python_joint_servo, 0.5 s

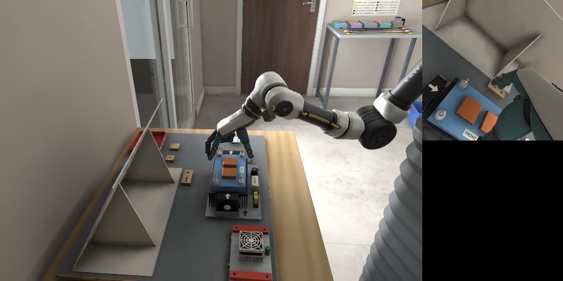R joints 17 12 100 4 -81 13, 521 -318 970, 1 0 -100, 98 -21 0, 96, tips 15 -12 123, 24 105 125, 7 106 126, -10 40 66, -21 39 60. Torso joints 454. Base. Camera 703 396 1466, -15 -84 -52, -98 19 -2
arm.servo_j([0.296, 0.216, 1.753, 0.078, -1.410, 0.230])
arm.gripper.move(0.096)
arm.move_thumb(0.015, -0.012, 0.123)
arm.move_index(0.024, 0.105, 0.125)
arm.move_middle(0.007, 0.106, 0.126)
arm.move_ring(-0.010, 0.040, 0.066)
arm.move_little(-0.021, 0.039, 0.060)
torso.move(0.454)
base.move(0.000, 0.000, 0.000)

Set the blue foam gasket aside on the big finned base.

arm.servo_j([0.286, 0.219, 1.718, 0.038, -1.380, 0.296])
arm.move_thumb(0.015, -0.012, 0.124)
arm.move_index(0.024, 0.106, 0.124)
arm.move_middle(0.007, 0.107, 0.126)
